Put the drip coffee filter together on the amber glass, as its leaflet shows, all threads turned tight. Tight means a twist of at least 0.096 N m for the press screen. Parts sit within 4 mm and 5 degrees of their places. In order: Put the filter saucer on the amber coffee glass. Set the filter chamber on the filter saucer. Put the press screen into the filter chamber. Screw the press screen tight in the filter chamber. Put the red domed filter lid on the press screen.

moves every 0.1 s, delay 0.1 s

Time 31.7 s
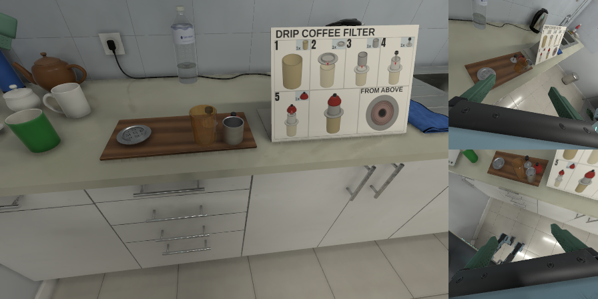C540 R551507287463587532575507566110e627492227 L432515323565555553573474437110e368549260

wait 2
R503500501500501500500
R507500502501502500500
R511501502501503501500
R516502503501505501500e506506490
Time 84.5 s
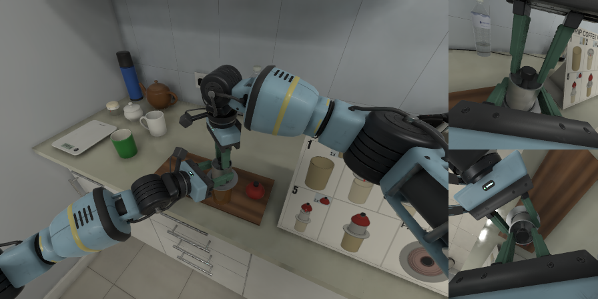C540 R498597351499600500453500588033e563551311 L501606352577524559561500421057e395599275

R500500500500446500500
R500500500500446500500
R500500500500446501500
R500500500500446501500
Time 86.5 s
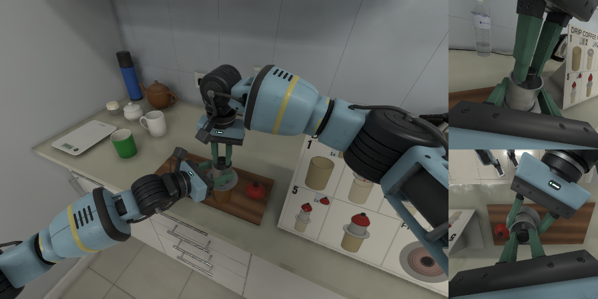C540 R498596351500600499405500531023e563550311 L501606352577524559561500421057e395599275

R500500501500554499500
R500500500500554499500
R501500500500554499500
R501500500500554500500
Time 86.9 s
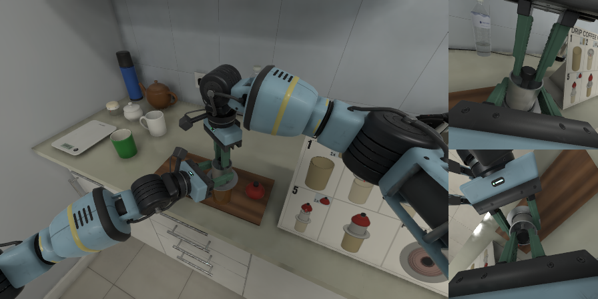C540 R498596351500600500459500591023e563551311 L501606352577524559561500421057e395599275

R501500500500554499500
R500500500500554499500
R500500501501554499500
R500500501501554499500
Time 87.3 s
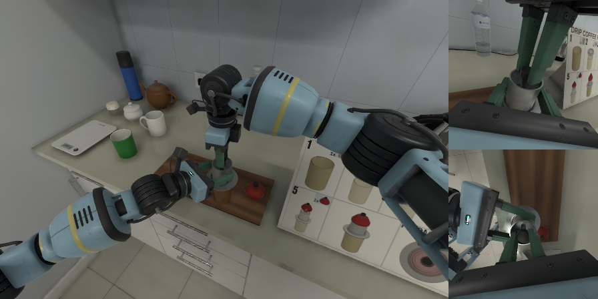C540 R498596351500600499539501592023e563552311 L501606352577524559561500421057e395599275

R501500500500554499500
R501500500500554499500
R501500500500554499500
R500500500501554499500e499506499
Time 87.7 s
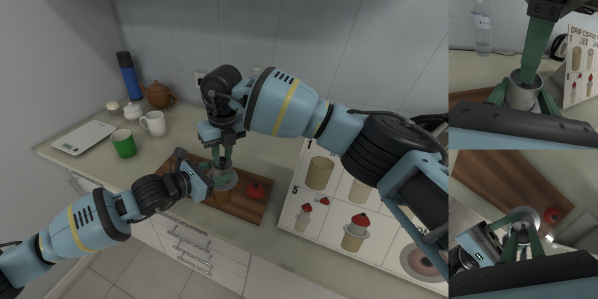C540 R498596351499600499590501544023e563553311 L501606352577524559561500421057e395599275

R500500500500554499500
R500500500500554499500
R501500500500554499500
R501500500500554499500
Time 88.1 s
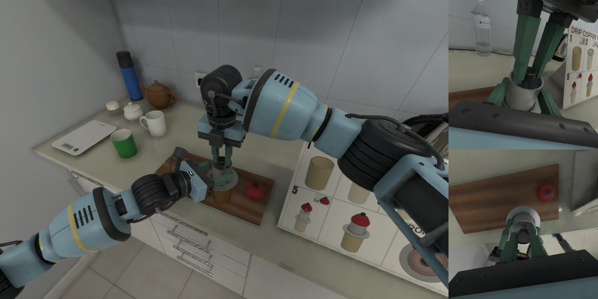C540 R498597351499600500589501454023e563555311 L501606352577524559561500421057e395599275

R501500500500554499500
R500500500500554499500
R500500500500554499500
R500499500500551500500
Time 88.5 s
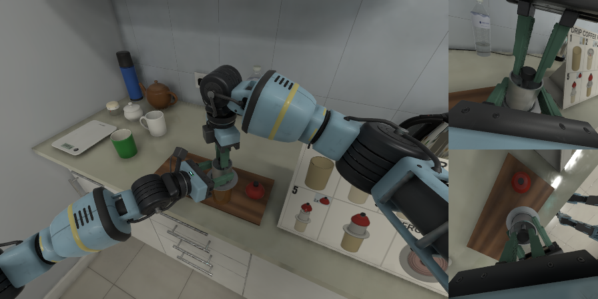C540 R498597351500600500537500407023e562556311 L501606352577524559561500421057e395599275

R500499500500532500500
hold
R500500500
R500500500500500500500
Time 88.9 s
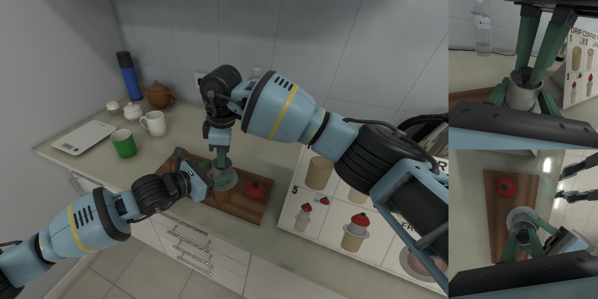C540 R498597351500600500489500401023e562557311 L501606352577524559561500421057e395599275

R500500500500500500510
hold
hold
hold
R500500500500496500500
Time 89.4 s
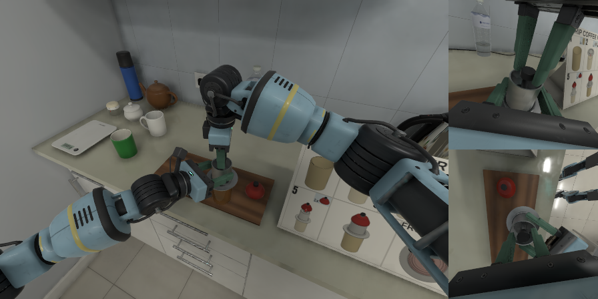C540 R498597351500600500489500401033e562557311 L501606352577524559561500421057e395599275

R500500500500478500500
R500500500500458500500
R501500500500449500500
R501500500500448501500
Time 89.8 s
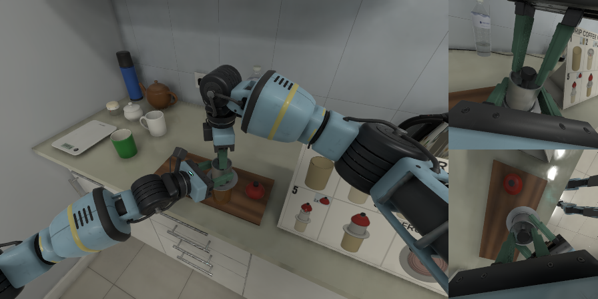C540 R498597351500600500522500402033e562557311 L501606352577524559561500421057e395599275

R500499500500448501500
R500500500500448500500
R500500500500448500500
R500500500500448501500
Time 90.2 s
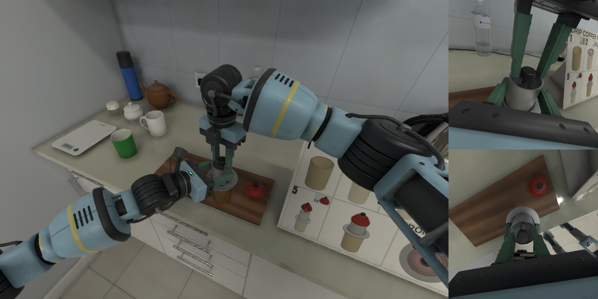C540 R498596351500600500579500439033e563555311 L501606352577524559561500421057e395599275

R500500500500447501500
R500500500500447500500
R500500500501448500500
R499500500500448501500
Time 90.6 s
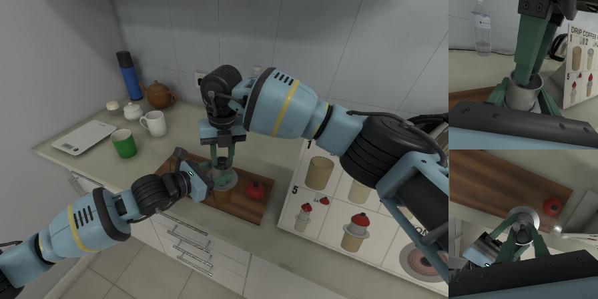C540 R498597351500600500597500525033e563553311 L501606352577524559561500421057e395599275

R500500500500447501500
R500500500500447501500
R500500501500448500500
R500500501500448500500
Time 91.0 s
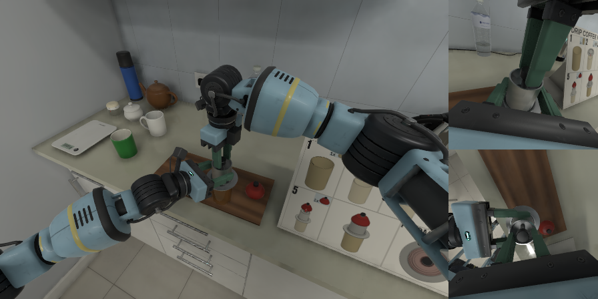C540 R498597351500600500550500587033e563552311 L501606352577524559561500421057e395599275

R499500500500448501500
R500500499500448501500
R500500499500447500500
R500500500500447500500
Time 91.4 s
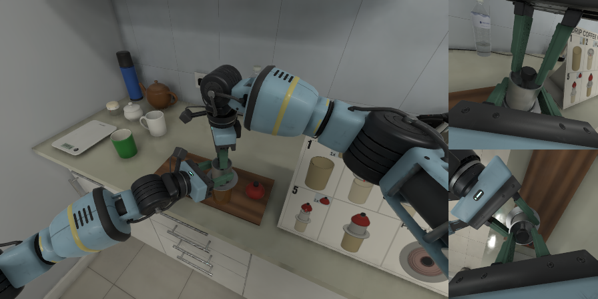C540 R498597351499600500473500596033e563551311 L501606352577524559561500421057e395599275

R500500500500448500500
R500500500500448501500
R500500500500448501500
R500500500500448500500
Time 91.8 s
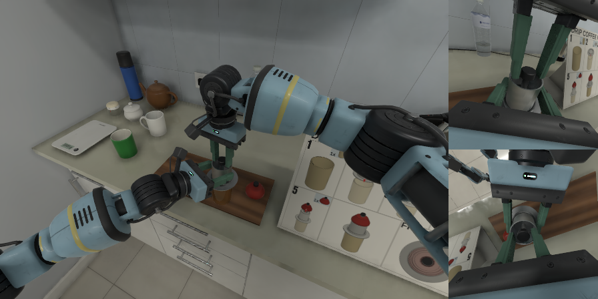C540 R498597351500600500412500547033e563550311 L501606352577524559561500421057e395599275

R500500500500447500500
R500500500500447500500
R500500500500448501500
R500499500500452501500
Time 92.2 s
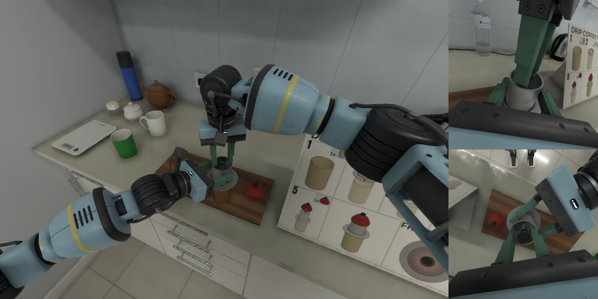C540 R498597351500600500402500479033e563549311 L501606352577524559561500421057e395599275

R500500500500470500500
R500500500500489500500
hold
R500500500500500500467
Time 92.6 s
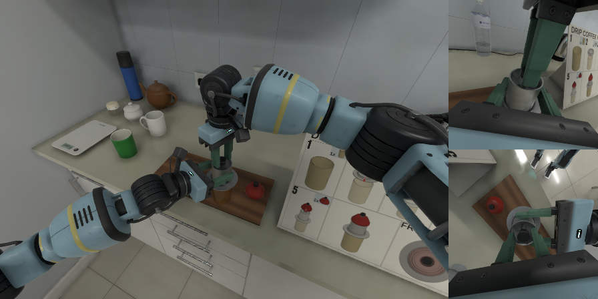C540 R498597351500600500429499430033e564549311 L501606352577524559561500421057e395599275

hold
hold
hold
R501500500500504500500
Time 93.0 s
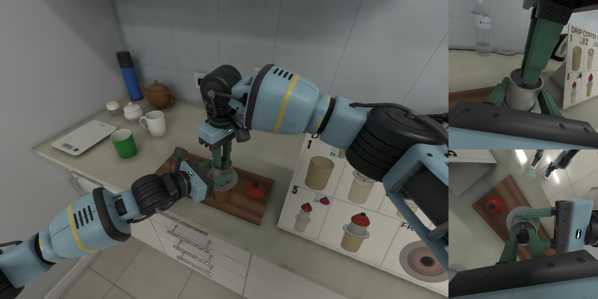C540 R498597351499600500429499430023e564549311 L501606352577524559561500421057e395599275

R500500500500523499500
R500500500500544499500
R500500500500553499500
R500500501500554499500
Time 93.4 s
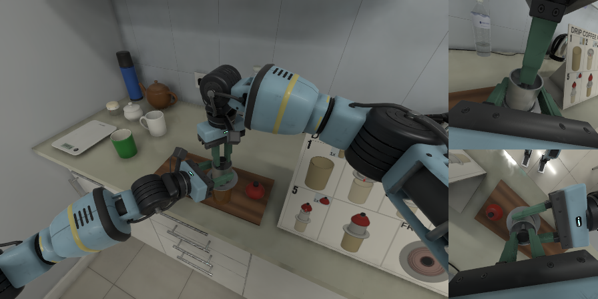C540 R498597351500600499409499458023e563549311 L501606352577523559561500421057e395599275

R501500501500554499500e500505500
R501500500501554499500
R501500500501554499500
R500500500500554499500
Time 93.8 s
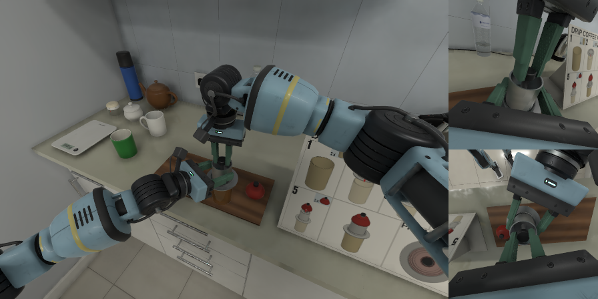C540 R498596351500600500407500538023e563551311 L501606352577524559561500421057e395599275

R500500501500554500500
R500500500500554500500
R501500500500554499500
R501500500500554499500
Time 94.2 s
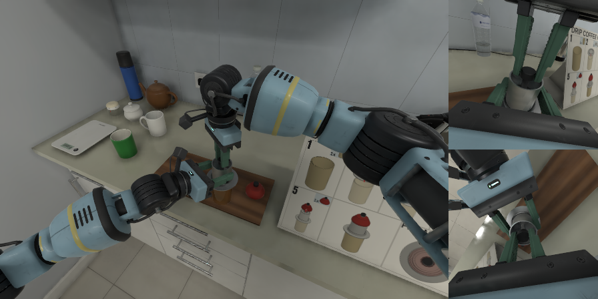C540 R498596351499600500455500590023e563551311 L501606352577524559561500421057e395599275

R500500500500554499500
R500500501500554499500
R500500501501554499500
R501500500501554499500
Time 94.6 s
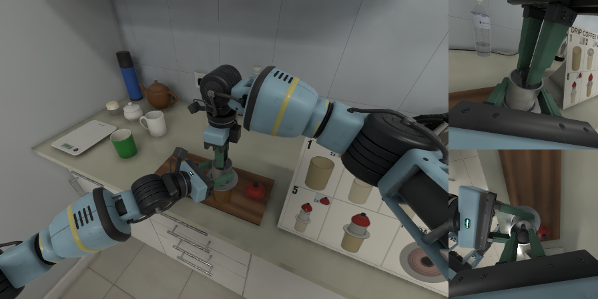C540 R498597351500600499545501589023e563552311 L501606352577524559561500421057e395599275

R501500500500554499500
R501500500500554499500
R501500500500554499500
R500500500500554499500
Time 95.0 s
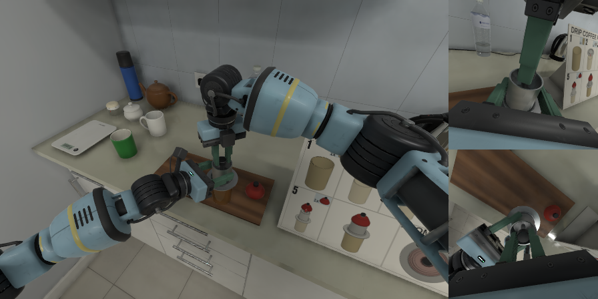C540 R498597351499600499596501528023e563553311 L501606352577524559561500421057e395599275

R500500500500554499500e498506499
R500500500500554499500
R500500500500554499500
R501500500500554499500
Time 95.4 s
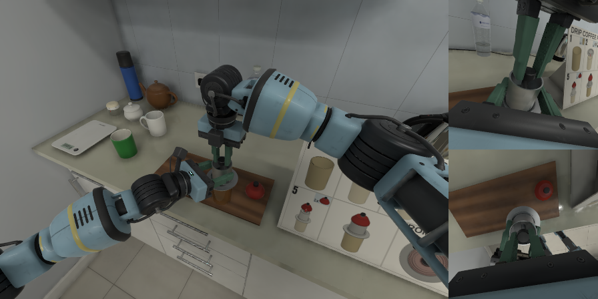C540 R498597351499600500586501448023e563555311 L501606352577524559561500421057e395599275

R501499500500555499500
R500500500500551500500
R499500500500532500500
hold
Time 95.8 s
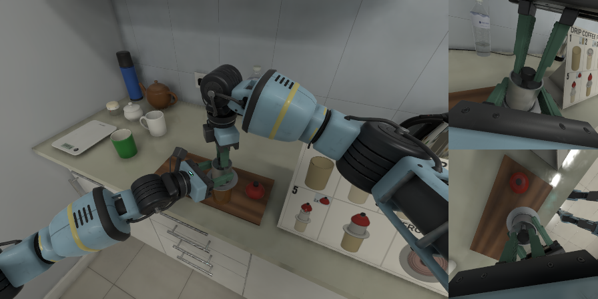C540 R498596351500600500531500405023e562556311 L501606352577524559561500420057e394599276

hold
hold
R500501500500501500523 L500500500500500500529
hold
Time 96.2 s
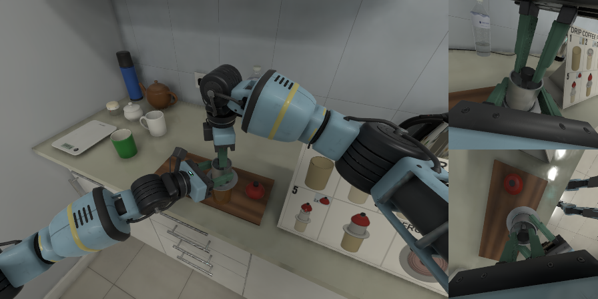C540 R498596351500600500513500401023e562557311 L501606352577524559561500420057e394599276

hold
hold
hold
hold
R500499500500489500500
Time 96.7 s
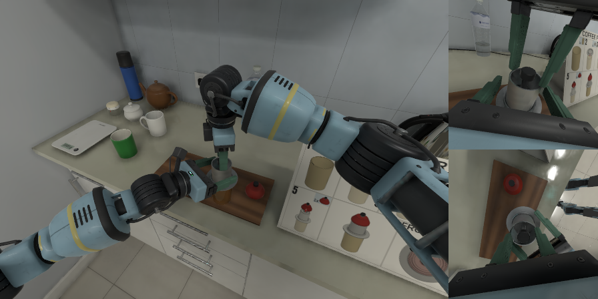C540 R498597351500600500513500401046e562557311 L501606352577524559561500420086e394599276

R500499500500469500500
R500498500500455500500
R500498500500451501500
R500498500500451501500
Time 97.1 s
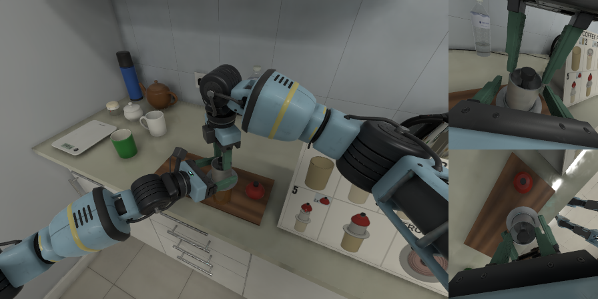C540 R498596351500600500542500409046e562555311 L501606352577524559561500420086e394599275

R501499500500451500500
R500498500500451500500
R500498500500451500500
R500498500500451500500
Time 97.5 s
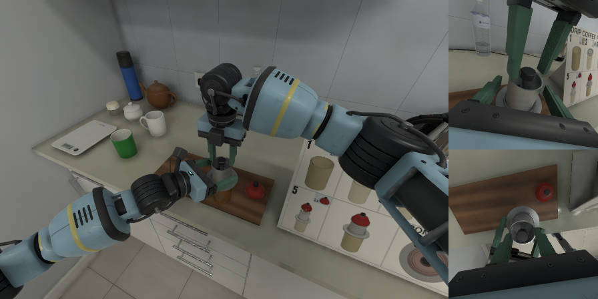C540 R498595351500600500596500471046e563554311 L501606352577524559561500420086e394599275

R500499500500451501500
R500498500500451501500
R500498500500451500500
R499498500500463500500
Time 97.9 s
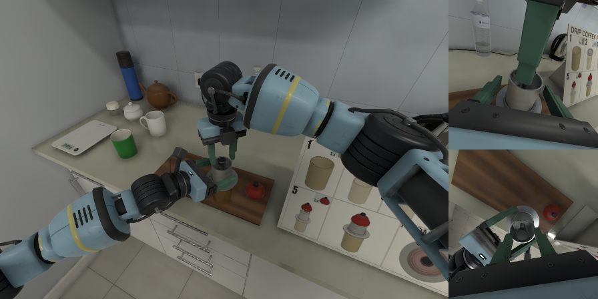C540 R498595351500600500590500544046e563552311 L501606352577524559561500420086e394599275

R499500500500483500500
hold
R501500500500499500500
hold
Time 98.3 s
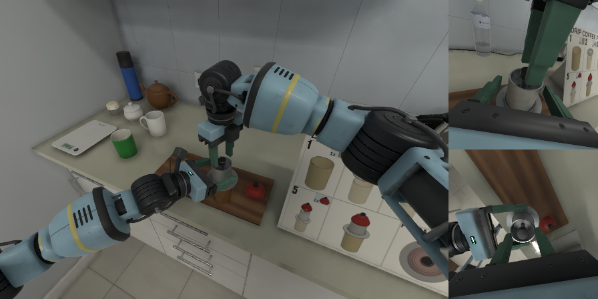C540 R498594351500600500570500572046e563551311 L501606352577524559561500420086e394599276

hold
R500489500 L491497493
R501479501500502500500 L481494485e479494488
R509481505502507501500 L471493478499499501500e470490481
